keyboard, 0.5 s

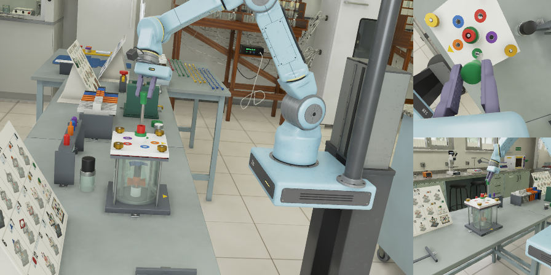R -157 321 1409, -9 90 -42, -98 -1 19, 24. Base. Camera 1421, 4 29 96, 99 -12 0

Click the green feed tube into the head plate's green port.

> d9 f11 s5 q1 x10
